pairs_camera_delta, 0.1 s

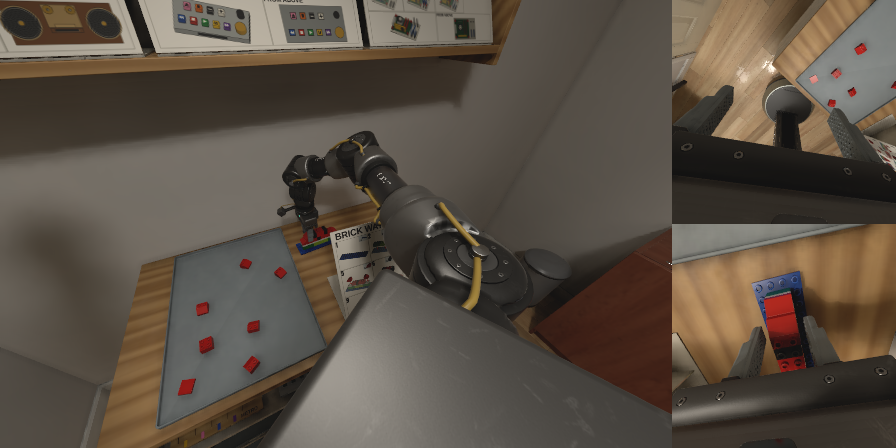R -112 42 893, 0 75 66, -47 -59 66, 45. L -544 106 195, 0 75 66, 58 -54 61, 110. Base. Head -54 41. Camera 691, 0 -75 -66

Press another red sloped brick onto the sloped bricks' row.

R: position x=+1 y=-2 z=-1 grip=+4 | L: position x=+0 y=+1 z=-1 rotation rx=+0.1 ry=+0.0 rz=+0.0 | base forward=+0 left=+0 turn_left=+0.0 | head pan=+0.1 tilt=+0.0
